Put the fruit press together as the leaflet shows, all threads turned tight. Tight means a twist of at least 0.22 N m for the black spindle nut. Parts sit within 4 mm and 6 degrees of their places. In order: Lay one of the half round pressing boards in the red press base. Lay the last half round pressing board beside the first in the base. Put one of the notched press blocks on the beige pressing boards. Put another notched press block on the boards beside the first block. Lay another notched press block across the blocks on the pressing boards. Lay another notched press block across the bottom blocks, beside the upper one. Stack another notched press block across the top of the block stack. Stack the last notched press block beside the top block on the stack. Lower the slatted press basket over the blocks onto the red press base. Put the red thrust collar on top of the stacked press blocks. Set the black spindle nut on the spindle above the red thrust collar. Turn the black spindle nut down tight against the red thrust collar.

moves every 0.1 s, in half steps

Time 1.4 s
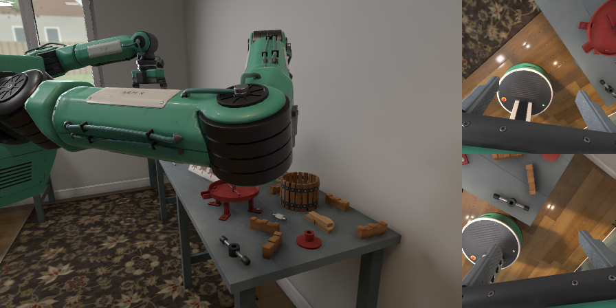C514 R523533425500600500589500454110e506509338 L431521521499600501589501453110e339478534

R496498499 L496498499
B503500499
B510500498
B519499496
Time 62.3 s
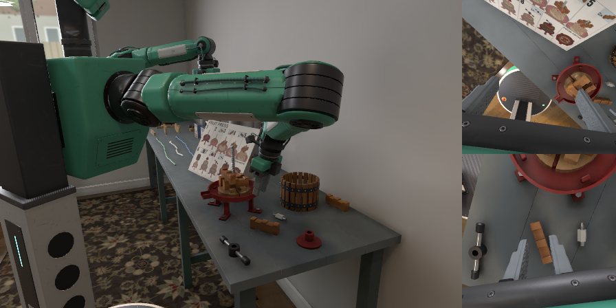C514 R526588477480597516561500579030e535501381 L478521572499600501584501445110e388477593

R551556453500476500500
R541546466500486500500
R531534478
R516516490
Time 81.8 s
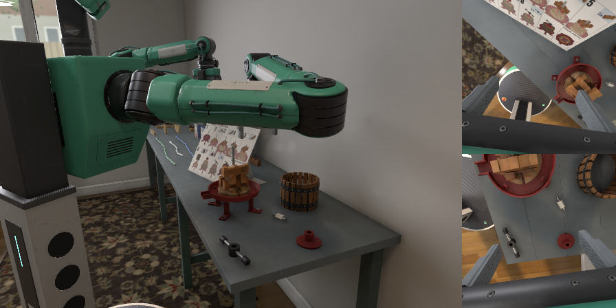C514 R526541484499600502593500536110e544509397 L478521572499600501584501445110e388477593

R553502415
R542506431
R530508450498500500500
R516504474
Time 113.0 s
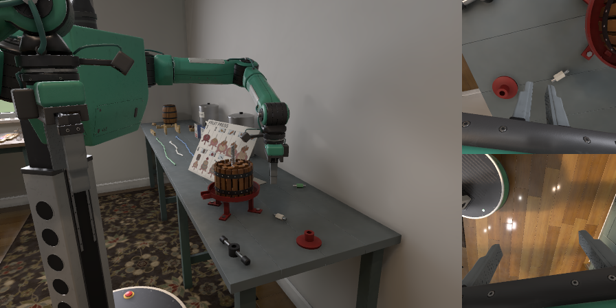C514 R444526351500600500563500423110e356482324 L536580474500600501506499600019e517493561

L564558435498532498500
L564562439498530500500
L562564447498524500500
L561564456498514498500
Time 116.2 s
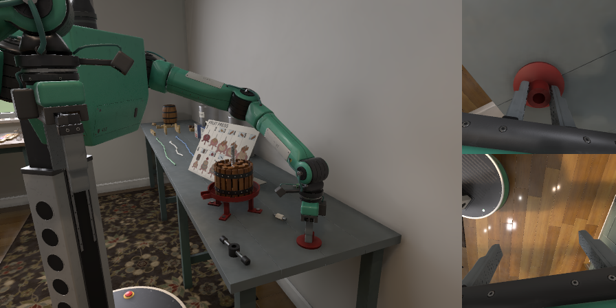C514 R444526351500600500563500423110e356482324 L559617454500600501531499595030e513519525

L498500502500500500490
L497500504500500500490
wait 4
L497476504
L495450503
L497426504
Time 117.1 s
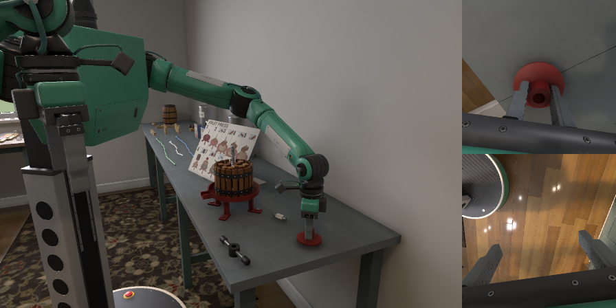C514 R445526351500600500563500423110e356482324 L559612455500600501531499595030e514516528

L492416511500502500500e515450518
L482416526498508500500e517446537
L474424543500510500500
L465424558500514500500
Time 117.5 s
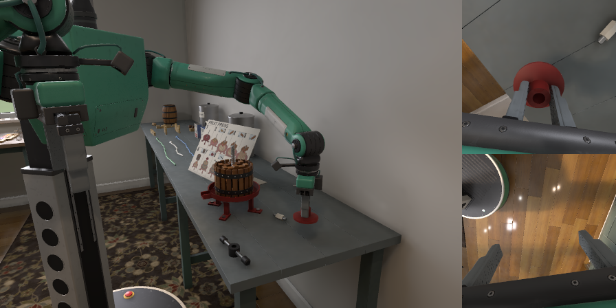C514 R444526351500600500563500423110e356482324 L556596459501600501535499594030e518505539

L460422565500516502500
L458420569500516502500
L457422571500516500500
L455424572500518500500
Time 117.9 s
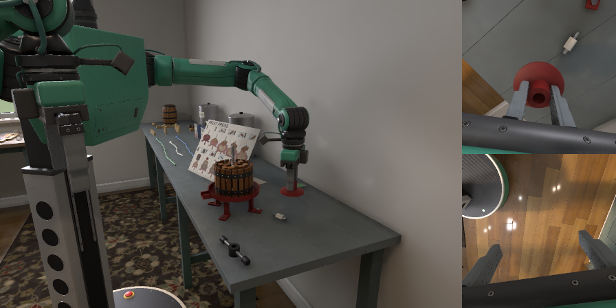C514 R445526351500600500563500423110e356482324 L548580473501600501546499589030e517493558

L454428576500518502500
L454430578500518502500
L452434580500518500500e473462575
L450438582500516500500e469466572
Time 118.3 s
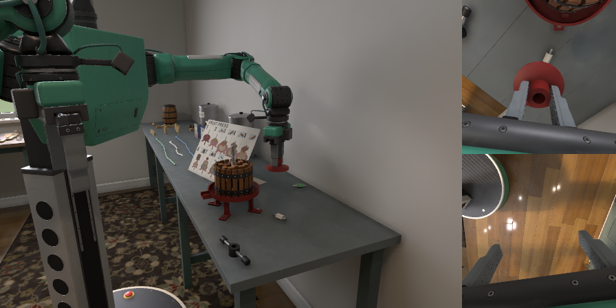C514 R444526351500600500563500423110e356482324 L538565489501600500557499582030e512485577

L447442583500516502500e463472575
L447446585500518502500e456474576
L447452587500518500500e450480578
L449454587500518500500
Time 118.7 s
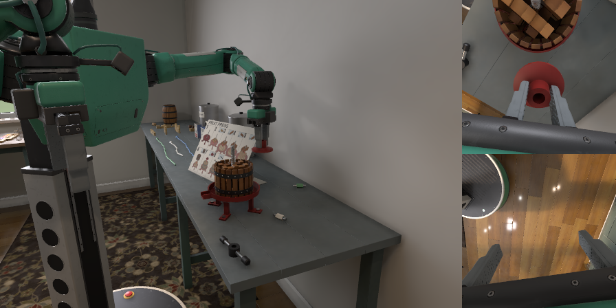C514 R444526351500600500563500423110e356483324 L527554507501600500567500574030e501479596

L446460589500516502500
L450468582500514502500
L453476572500512500500
L453490556500508500500
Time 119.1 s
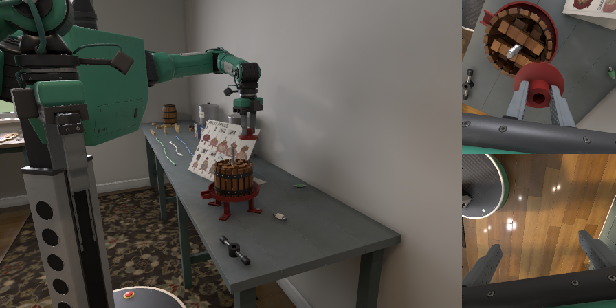C514 R444526351500600500563500423110e356482324 L517547524500600500574500567030e487479613

L451502543500504500500
L455508530
L467508521
L482504512
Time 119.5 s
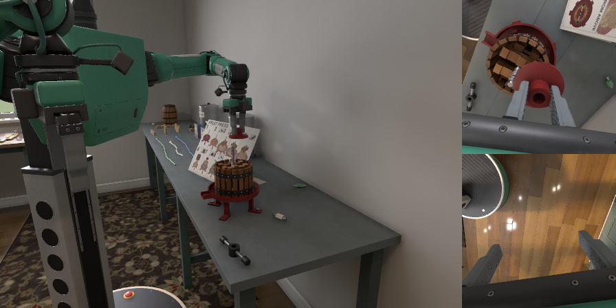C514 R444526351500600500563500423110e356483323 L508549530501600500575500566030e478481620

hold
L498498502
Le514490490
hold
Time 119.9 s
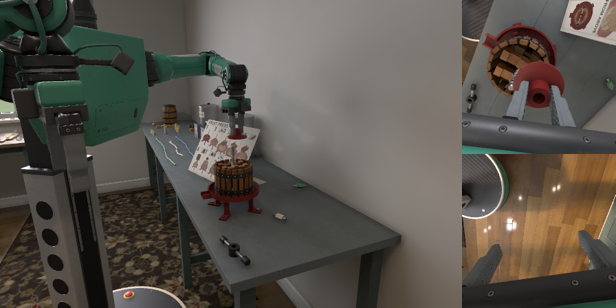C514 R445526351500600500563500423110e356482324 L508549531500600500575500566030e478481620

hold
hold
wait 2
L499500504
hold
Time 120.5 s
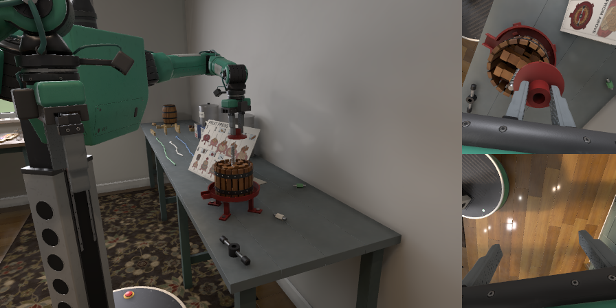C514 R444526351500600500563500423110e356482324 L508549531500600500575500566030e478481620

hold
hold
L489498480500502500500
L482498457502502500500
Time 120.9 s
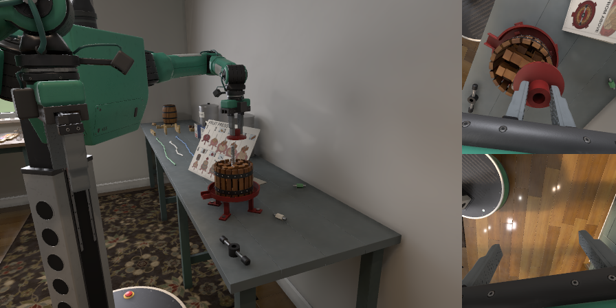C514 R444525351500600500563500423110e356482324 L506549528500600500576500565030e480481619

L480498446
L481502453
L486512472
L493522491
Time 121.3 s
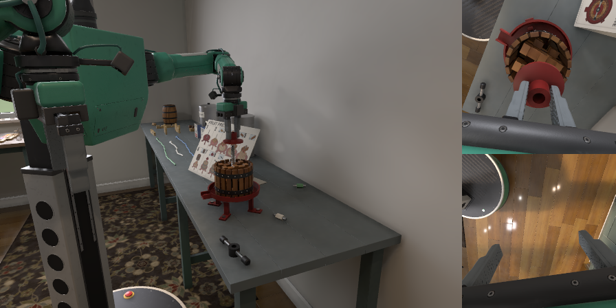C514 R444526351500600500563500423110e356482324 L503551519500600501576499565030e489480611

L498526500500500498500e519500481
L498526502
L498538502
L499554504
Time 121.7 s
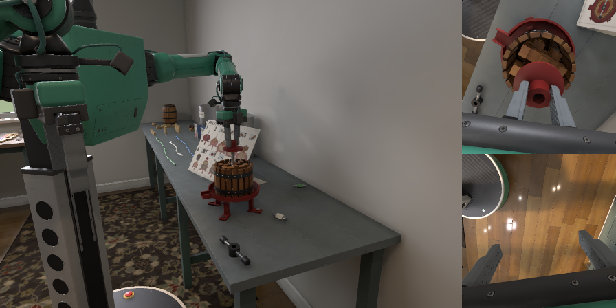C514 R444526351500600500563500423110e356482324 L503559518501600501576499565030e490482610

L499560504
L499556504
L499542504
L499528504
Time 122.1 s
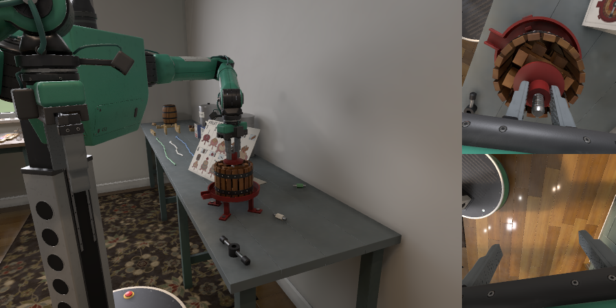C514 R444526351500600500563500423110e356482324 L503569519501600501576499565030e492487608

L499512504
hold
hold
L499500504500500500520
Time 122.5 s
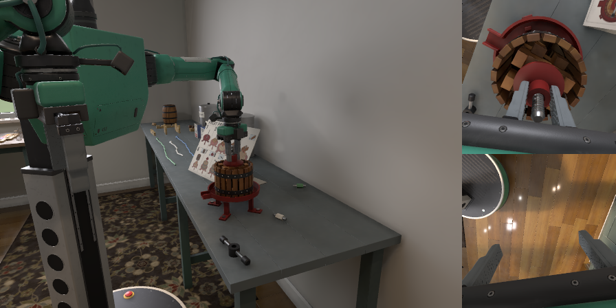C514 R444526351500600500563500423110e356482324 L503571519501600501576499565030e492488608

hold
hold
L500500502
hold
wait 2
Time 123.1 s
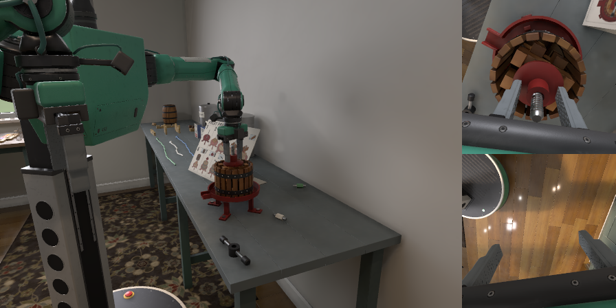C514 R444526351500600500563500423110e356482324 L504571519501600501576499565050e492488608

L497474504
L498446502e502472498
L498424502e500462500
L496414501e498466502
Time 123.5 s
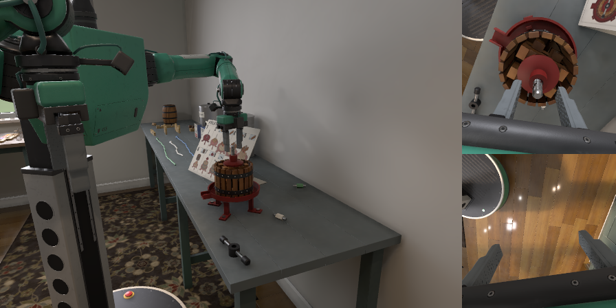C514 R444526351500600500563500423110e356482324 L503559519501600501576499565050e491483609

L496424501e500470498
L498446498500502500500
L499478482
L497506463500502500500
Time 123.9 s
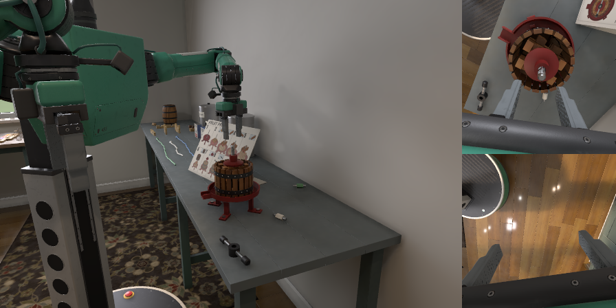C514 R444526351500600500563500423110e356482324 L503550516501600501577499564050e491479609

L497530441500504500500
L497542423500506500500
L497550411500506502500e577516390
L498556407498506500500e570520383
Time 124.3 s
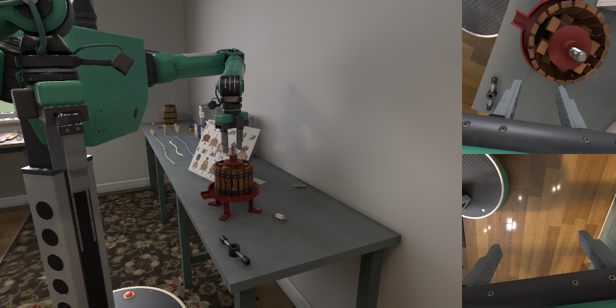C514 R444526351500600500563500423110e356483323 L503559498500600501579499561050e504481592

Re507500497 L496558406498506500500
L496558406498508500500
L495564408498508500500
L497568411498506500500
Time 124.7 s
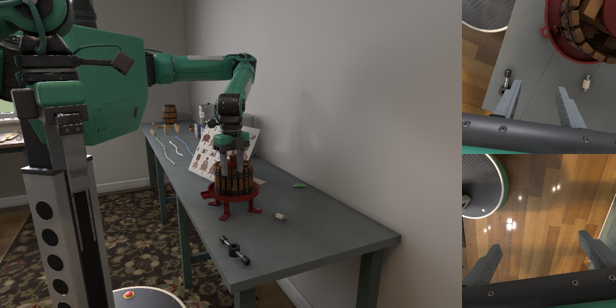C514 R444526351500600500563500423110e356482324 L502571480500600501582499557050e515487569

L499566413498506500500
L497568413498506500500
L496570415498508500500
L496572417498508500500
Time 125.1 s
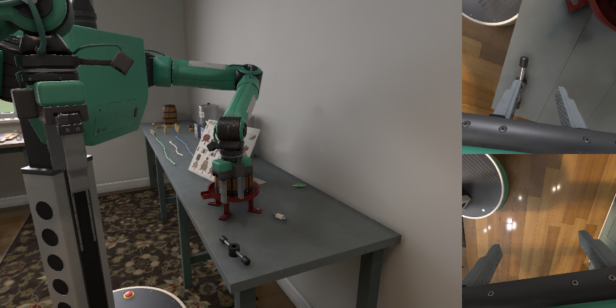C514 R444526351500600500563500423110e356482323 L501588458500600500585500552050e518499547

L497574423
L498572431498504498500
L500562445
L499546464
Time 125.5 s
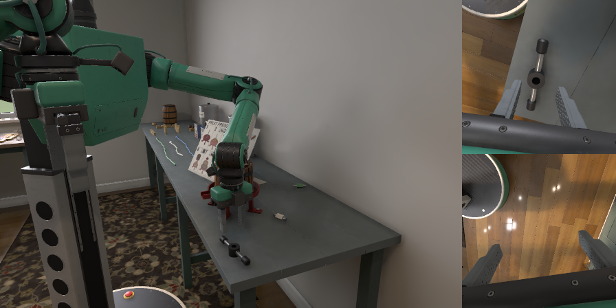C514 R444526351500600500563500423110e356483323 L501601445500600500587500550050e516510531

L500524484
hold
L500500502500500500500
hold
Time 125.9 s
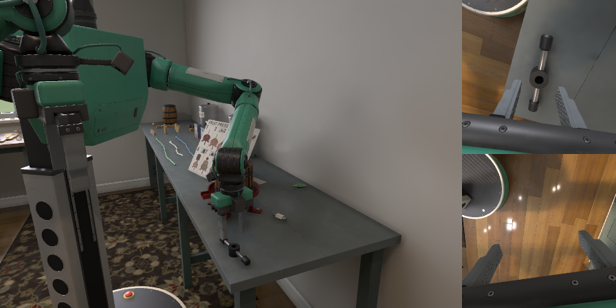C514 R444526351500600500563500423110e356483323 L501604442500600500587500550050e515512528

hold
L500518502500500500510e496508485
L500538502500500502500
L500550502502500502500
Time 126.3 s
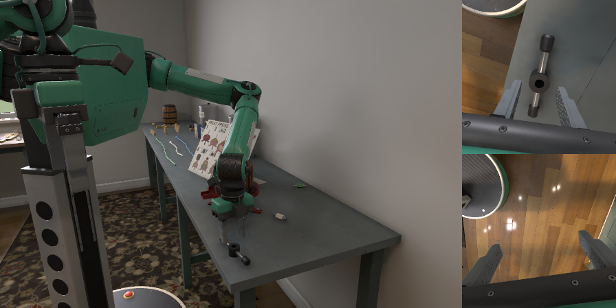C514 R444526351500600500563500423110e356483323 L501610442499600501587500550050e515514527

L500554502
L500548502
L499536504
L499518504
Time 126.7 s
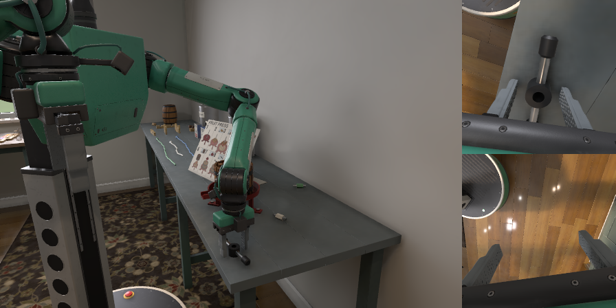C514 R444526351500600500563500423110e356483323 L501619442499600501587500550060e513520525

hold
hold
L500498502
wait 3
L498498502500500500460
L498498502500500500460
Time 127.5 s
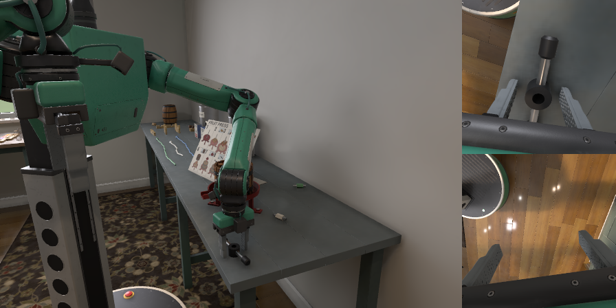C514 R444526351500600500563500423110e356483323 L501619442499600501587500550060e512520525

L500500502500500500460
L500500502500500500460
hold
hold
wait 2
